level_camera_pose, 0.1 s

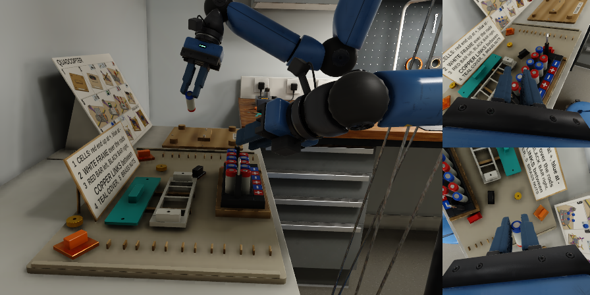R -73 114 863, -29 90 -34, -95 -23 21, 20. L 55 165 613, -57 44 69, 82 40 42, 20. Base. Camera 312, 1 29 96, 100 -3 0
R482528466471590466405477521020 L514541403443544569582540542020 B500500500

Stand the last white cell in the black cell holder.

R490524460459577451410475536000 L513541403453551572584552518020
